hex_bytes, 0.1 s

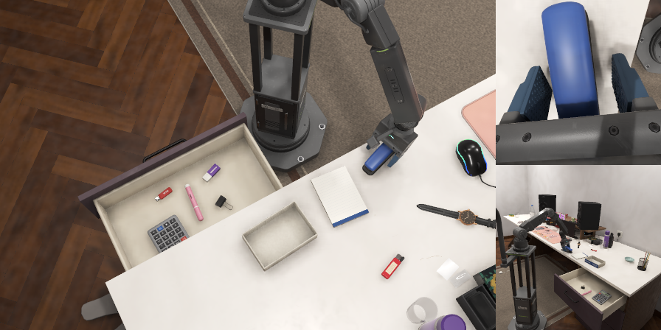R 307 1477 602, -29 91 -29, -71 0 70, 66. Camera 2258, -4 93 36, 100 5 0

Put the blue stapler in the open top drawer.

800800800800800800B82
